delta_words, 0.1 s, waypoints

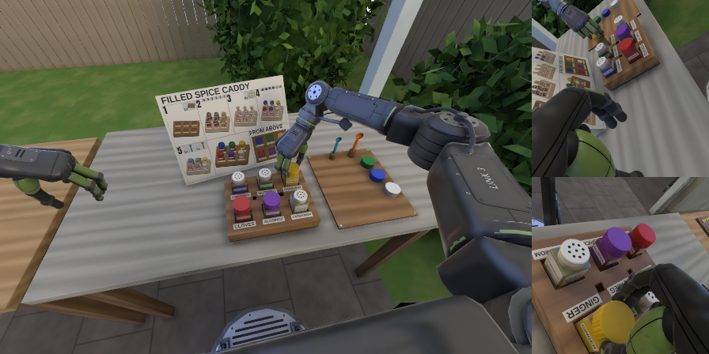R 82 474 434, 1 100 0, -75 1 -66, 43, tips 15 17 124, 24 75 125, 6 75 125, -10 40 64, -21 39 58. L -398 360 242, 0 100 -1, -94 0 -35, 61, tips 15 -9 125, 24 -85 126, 6 -85 125, -10 -40 66, -21 -39 60. Base. Head -11 50. Camera 571, 0 77 64, 100 0 0

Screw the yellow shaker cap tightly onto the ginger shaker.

R right 1 down 1 cw 25 close 15t502517497i499491499m500491498r500500497l501501497 L right 1 near 1 tipaway 0 open 1t500500500i499499500m500499500r500500499l500500500 B500500500 E501500
